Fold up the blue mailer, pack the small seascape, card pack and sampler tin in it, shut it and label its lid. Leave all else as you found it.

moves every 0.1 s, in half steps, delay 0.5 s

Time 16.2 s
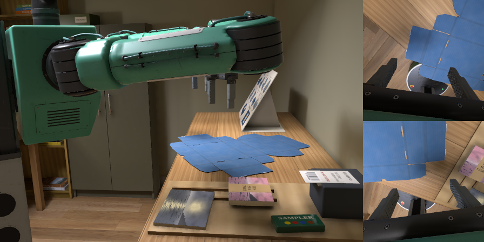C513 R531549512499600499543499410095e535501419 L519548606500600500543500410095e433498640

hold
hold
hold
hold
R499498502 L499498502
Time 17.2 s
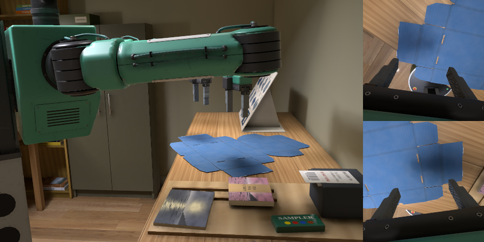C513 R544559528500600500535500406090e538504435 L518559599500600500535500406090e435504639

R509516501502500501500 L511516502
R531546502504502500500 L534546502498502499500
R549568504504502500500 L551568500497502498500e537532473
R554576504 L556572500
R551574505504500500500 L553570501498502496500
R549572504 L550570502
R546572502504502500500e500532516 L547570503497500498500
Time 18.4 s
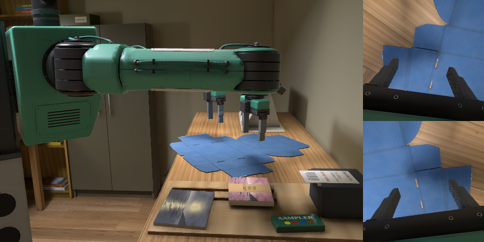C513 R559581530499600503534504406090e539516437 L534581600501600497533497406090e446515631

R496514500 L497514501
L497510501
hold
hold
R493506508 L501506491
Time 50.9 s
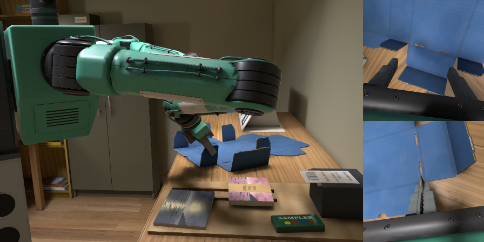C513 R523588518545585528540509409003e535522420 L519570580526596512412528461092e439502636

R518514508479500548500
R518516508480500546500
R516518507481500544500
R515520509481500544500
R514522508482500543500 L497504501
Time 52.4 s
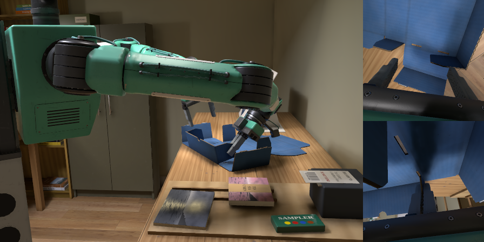C513 R536592524437575479532501405002e539525451 L519574581525596511412527461092e438504637

L503522502e504508498
R493508500501500498518 L499518502e504512498
hold
hold
hold
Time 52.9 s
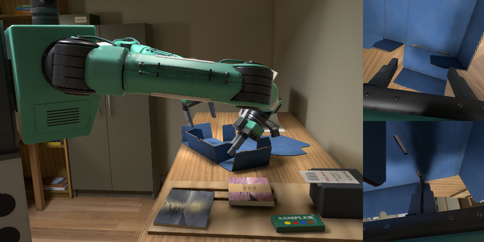C513 R536592524437575479532501405002e539525451 L520576582525596511412527461092e439505637

R503494502503500499510 L499512502
R527486509504498500500 L503512502
R554476518507496500503 L509514505
R563476523507496500500 L512516507
R557482525505496499496 L514516508
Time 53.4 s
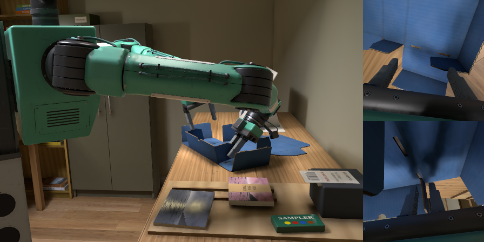C513 R535593524437575479532501405020e539526451 L520578582525596511412527461092e439505636

R553490524504496498500 L512516507
R548496524504496498495 L509514505
R547500526504494498500 L505512503
R547502526502494497496
R549504527502496497500
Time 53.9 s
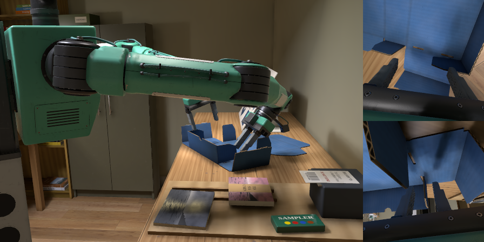C513 R547589528438576482534506406031e539525456 L522579583524596511412527461091e440506636

R547506523502496497500
R527502514
hold
hold
R498500496500500500480
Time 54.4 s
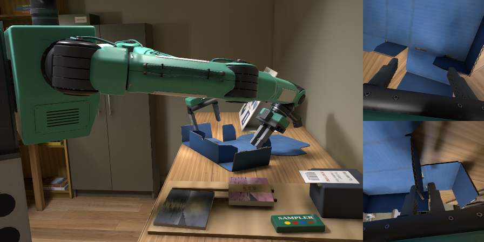C513 R562589535440578481539508408020e536525474 L524580583524597511412526461092e441507635

hold
hold
hold
hold
hold
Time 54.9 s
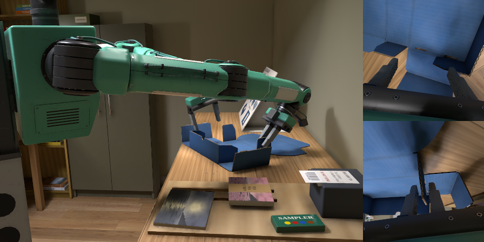C513 R567589537441578481540508409020e531526487 L524580583524597511412526461092e441507635

R494498499505502487500
R489498498512502477500
R489498496514502473500e527470407
R487500495514500469500e521468415
R482500494517500459500
R479502492520502454500
R477504491521500452500
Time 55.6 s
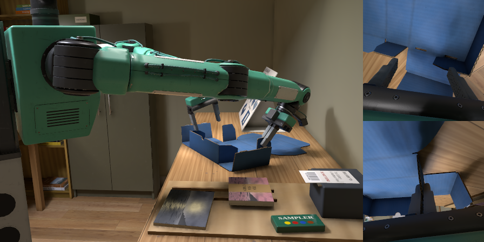C513 R567589537444581481541507409002e533525483 L524580583524597510412526461092e441507635

R478506489521500452500
R478510489520500454500
R478512489520500454500
R478516489520498454500
R480520490519498456500 L501512503
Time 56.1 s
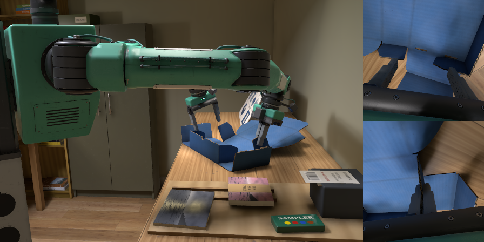C513 R563588536481598498543506410002e540514450 L524580583524597511412526461092e441507635

R480522490518500455500 L501512503501500498500
R483524490517500459500 L502518504496500507500
R486524492513500466500 L504528505489498526500
R490520494509500477518 L504530505488498532500
R495516497503500490500 L503522502494500515500
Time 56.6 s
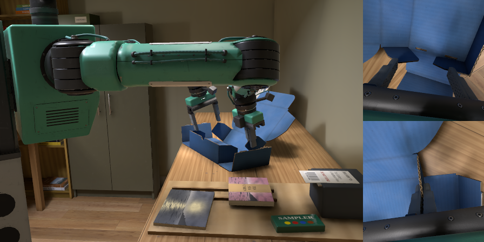C513 R558589533524596517546505411002e539511435 L524580583524597511412526461092e441507635

L502516501500500500500
hold
hold
R503500499
R492484493499500502515 L493516500500500500488
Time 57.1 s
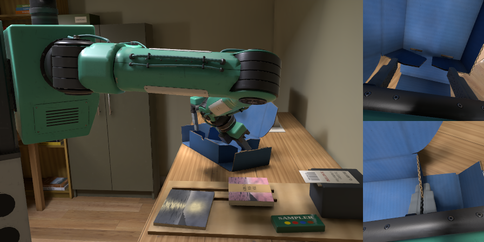C513 R554592532557575533548502412002e537518428 L524582584506600503409507459092e445510632

R474458482 L491516499499500502500
R469444470495502509512e496458479 L490518497498500503478
R484446465485506526500e497444482 L490520497498498503500e504512498
R499452462477508542508 L492520498500498504488
R508460458477508551500 L490520497500500504500
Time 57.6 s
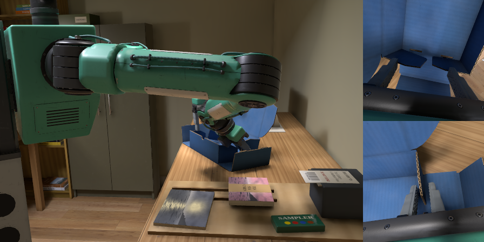C513 R554593532557575533548502412020e537519428 L525582584506600503409507460093e445510632

R515470448483506553505 L492520498499500502491
R522484432496502549500 L490522497499500502500
R520514435505500538488 L492522498
R509554466506500522500 L492522498502500501500
R500576496502500508489
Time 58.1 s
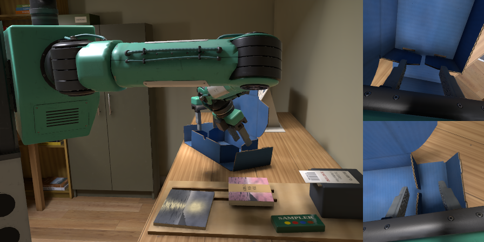C513 R549581523543587523544501410055e536508422 L523583583503600501409503459059e445510631

R497576510
R495558509498500499462e508520521
R495526504e506502513
Re501500505 Le500518500
hold
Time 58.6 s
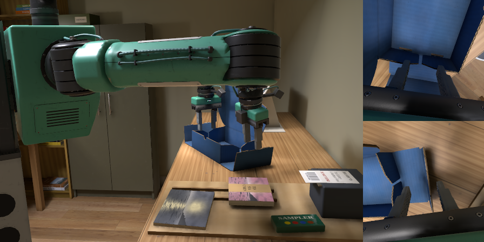C513 R554583509508598518540514409048e532508410 L523583582500600500409500459050e445511631

hold
hold
R495484509490500494500
R492468514477500488500
R488458523465498484500
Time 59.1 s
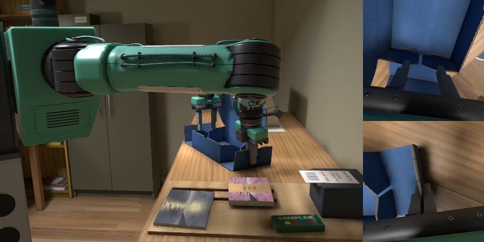C513 R553595510507598518540513409002e533513413 L523583582500600500409500459049e445511631

R483454532459498483500
R478456541456498481500
R476460544456498481500
R477468542465498484500e504468614
R481478535477498488500e498478585
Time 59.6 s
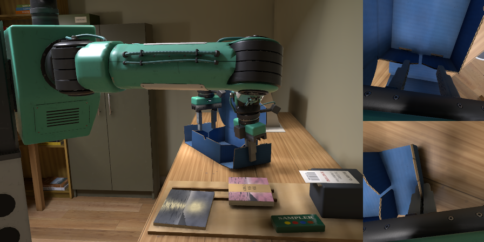C513 R553592511511599508539503408002e535510418 L523583582500600500409500459050e445511631

R490492517495496497500
R497502501510496503510
R503510488523498509507
R505512484532498512531
R507506488536498514500
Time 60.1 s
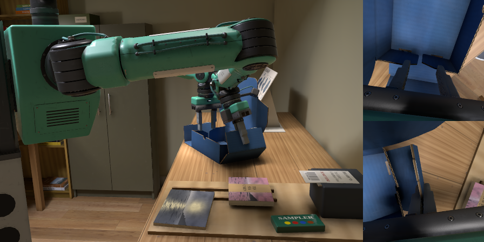C513 R549580520529589465535456417002e539499454 L523583582500600500409500459049e446511631

R504502498536498517540
R499502509535498519534
R498502515534498520540
R499502521533498522527
R501508522534500525524
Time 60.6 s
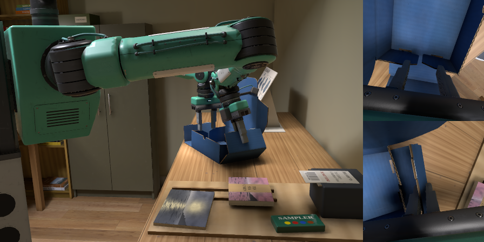C513 R549582519525594475538467413009e539501444 L523583582500600500409500459049e445511631

R505528515535500528500
R510544511535498530500
R503522523530498525500
R490488536528500516500e498518496
R483458541528500512500
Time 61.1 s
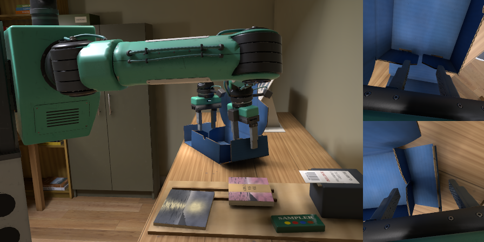C513 R550583521504599512541509409101e536509424 L523583582500600500409500459049e445511631

R479446539531500511500
R484452539536498498500
R486462538540498484500
R491476532538496476500
R496490523532496473485
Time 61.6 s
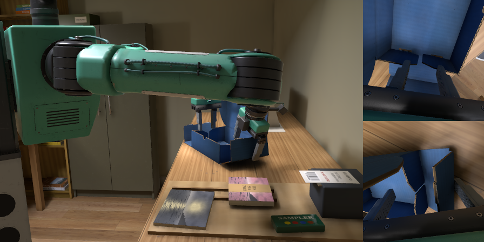C513 R550587527483591537537541416110e535517418 L523583582500600500409500459049e445511631

R502504508520498477500
R508512495509500485476
R512516488504500489500
R511516490503502488486e497498493
R508520498489508479500e510474515
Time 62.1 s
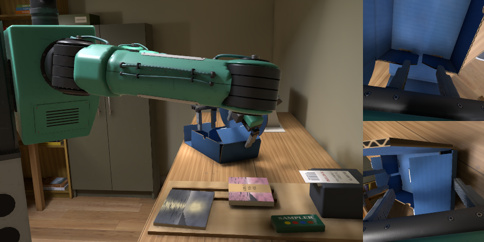C513 R546576536487575565542563435109e532521411 L523583582500600500409500459049e445511631

R506520506473516470496e520472537
R506520510466522463500e524484554
R508522510465526461497
R511522509468530460500
R513524505471532459497
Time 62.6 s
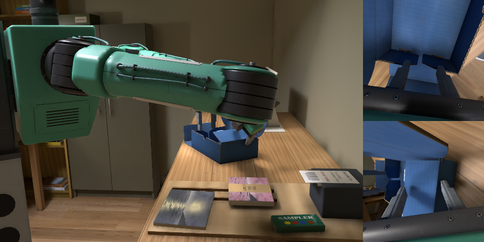C513 R549580535498569573552562442060e529523407 L523583582500600500409500459049e445511631

R512528503473530463500
R510532499478524471480
R510532492486516480500
R508530486495506492485
R507522484
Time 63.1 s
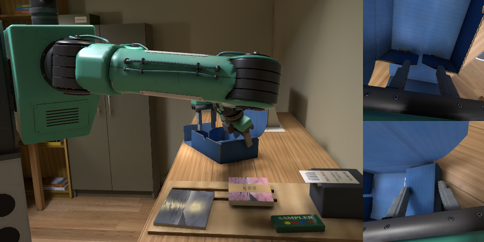C513 R552586537541580545551520417051e536521425 L523583582500600500409500459049e445511631

R506518485498500503490
R505522487498500503490
R503528490497502501491
R504528493496502502493 L495522501
hold
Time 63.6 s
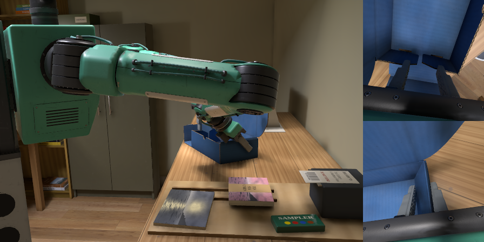C513 R554591535562573527540500408023e537524433 L523583582500600500409500459049e446511631

hold
hold
hold
hold
hold
